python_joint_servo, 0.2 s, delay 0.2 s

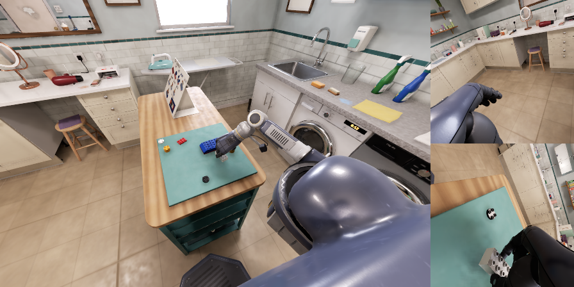R joints 82 63 -82 92 100 -75 -96, 456 -316 67, 40 1 -92, -2 100 0, 14, tips 15 27 124, 15 67 125, 6 45 63, -10 42 56, -22 42 51. L joints -37 -58 133 139 96 -90 27, 233 389 246, 35 -17 -92, -79 -58 -19, 96, tips 15 12 123, 21 -106 124, 4 -106 125, -13 -107 122, -28 -104 102. Torso joints 589. Base. Head -33 45. Camera 99 -45 592, 59 -38 -71, -55 -84 0
right.servo_j([1.438, 1.101, -1.424, 1.601, 1.743, -1.316, -1.679])
right.gripper.move(0.014)
right.move_thumb(0.015, 0.027, 0.124)
right.move_index(0.015, 0.067, 0.125)
right.move_middle(0.006, 0.045, 0.063)
right.move_ring(-0.010, 0.042, 0.056)
right.move_little(-0.022, 0.042, 0.051)
left.servo_j([-0.639, -1.006, 2.316, 2.424, 1.676, -1.562, 0.467])
left.gripper.move(0.096)
left.move_thumb(0.015, 0.012, 0.123)
left.move_index(0.021, -0.106, 0.124)
left.move_middle(0.004, -0.106, 0.125)
left.move_ring(-0.013, -0.107, 0.122)
left.move_little(-0.028, -0.104, 0.102)
torso.move(0.589)
base.move(0.000, 0.000, 0.000)
head.move(-0.580, 0.791)

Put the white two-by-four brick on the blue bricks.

right.servo_j([1.462, 1.111, -1.462, 1.736, 1.517, -1.091, -1.214])
right.gripper.move(0.000)
right.move_thumb(0.017, 0.051, 0.116)
right.move_index(0.019, 0.043, 0.117)
right.move_middle(0.006, 0.044, 0.063)
right.move_ring(-0.010, 0.043, 0.056)
right.move_little(-0.021, 0.041, 0.051)
left.servo_j([-0.639, -1.005, 2.314, 2.424, 1.675, -1.562, 0.466])
